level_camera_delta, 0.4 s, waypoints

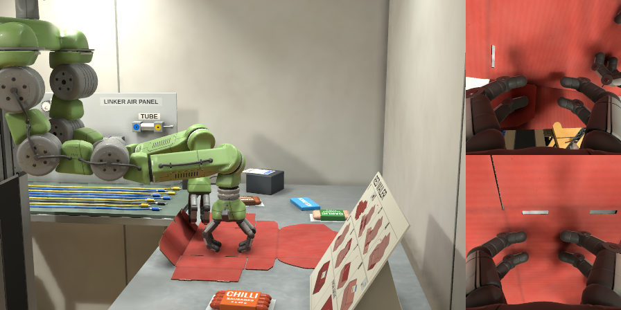R -12 530 1502, 1 100 0, -100 1 9, 47, tips 18 -31 131, 18 32 130, -18 31 130, -18 -32 131. L -104 495 1631, -2 98 -20, 15 -20 -97, 47, tips 18 31 130, 18 -31 130, -18 -32 130, -18 31 131. Base. Camera 531, 0 17 98, 100 1 0

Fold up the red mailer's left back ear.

R496522499500500501502t500498502i500501504m500507504r500498501 L564455532497505499499i500500500m500499501r500500500 B500500500
